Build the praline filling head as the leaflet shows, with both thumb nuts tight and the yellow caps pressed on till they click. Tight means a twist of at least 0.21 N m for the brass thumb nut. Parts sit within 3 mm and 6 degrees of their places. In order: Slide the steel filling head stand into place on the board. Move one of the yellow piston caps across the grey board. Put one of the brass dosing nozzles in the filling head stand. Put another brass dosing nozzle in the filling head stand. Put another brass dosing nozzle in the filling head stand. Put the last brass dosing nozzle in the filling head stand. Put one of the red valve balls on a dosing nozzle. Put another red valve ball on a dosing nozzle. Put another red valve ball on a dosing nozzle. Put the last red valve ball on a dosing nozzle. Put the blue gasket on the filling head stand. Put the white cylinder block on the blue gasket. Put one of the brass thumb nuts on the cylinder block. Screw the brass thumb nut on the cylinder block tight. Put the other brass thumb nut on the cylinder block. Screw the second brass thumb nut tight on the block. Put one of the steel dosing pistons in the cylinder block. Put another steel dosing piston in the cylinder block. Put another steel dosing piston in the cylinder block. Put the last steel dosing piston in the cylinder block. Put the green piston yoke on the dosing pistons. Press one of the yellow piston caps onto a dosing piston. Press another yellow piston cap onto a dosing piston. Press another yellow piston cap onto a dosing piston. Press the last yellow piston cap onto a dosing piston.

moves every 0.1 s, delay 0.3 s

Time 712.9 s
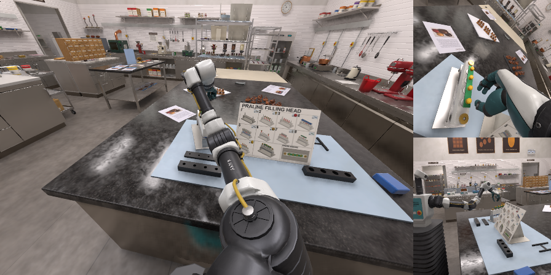C536 R503576431500600501518500598028t515525624i524569625m506569625r490540566l479539560e518577347 E442534

R528465485505503499500t500483498
R529463483505503499500
R530461483505503499500
R529462483505503499500
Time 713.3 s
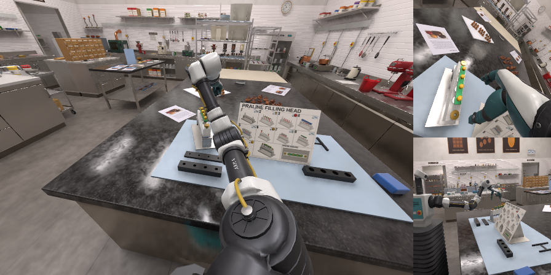C536 R511565428502600506521494598096t515490623i524605625m506604626r490540566l479539560e526575347 E442534

R527465485505502499500
R523470487504502499500
R518476489503502499500
R513481492502502499500
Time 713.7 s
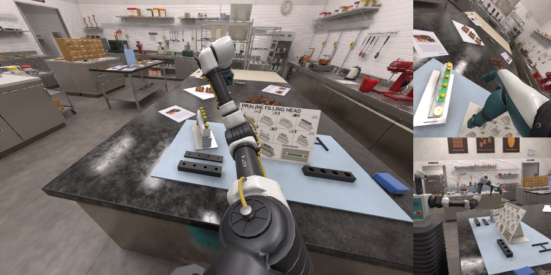C536 R522552423503599512524487596096t515488623i524606624m506606625r490540566l479539560e534571347 E442534

R507489495
R502495497501500500500
hold
hold
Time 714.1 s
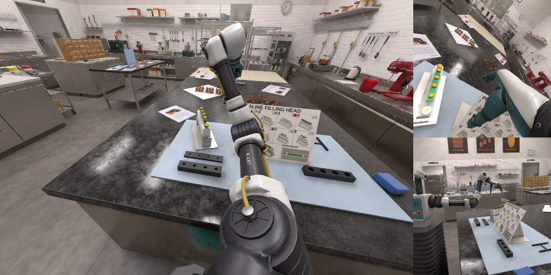C536 R529544419505599516526483595096t515488623i524606624m506606625r490540566l479539560e538567347 E442534

hold
hold
hold
R498498500
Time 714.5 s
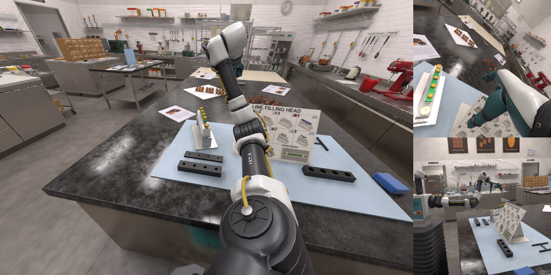C536 R529544419505598517526482595096t515488623i524606624m506606625r490540566l479539560e540566347 E442534

hold
R498498499
hold
hold
hold
